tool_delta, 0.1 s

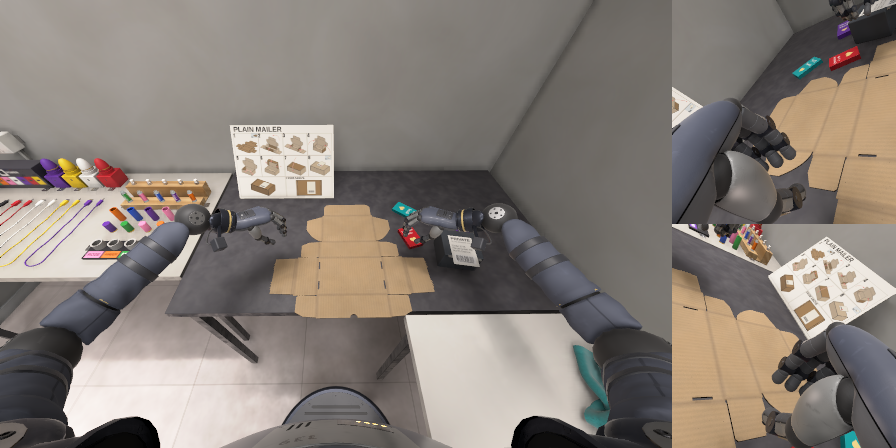R 235 537 434, -36 93 9, -78 -35 51, 24, tips 15 27 124, 21 65 126, 4 66 125, -12 66 122, -28 69 109. L -176 524 421, 35 93 9, -75 33 -57, 24, tips 15 -27 125, 21 -66 126, 4 -66 125, -12 -66 122, -28 -69 109. Base. Head 0 48. Camera 672, 0 74 67, 100 0 0

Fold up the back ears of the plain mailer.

R484501525497499489498t500502500i500500499m500500500r500500500l500500500 L493489527503500510498t500498500i500501500m500500500r500500500l500500500 B500500500
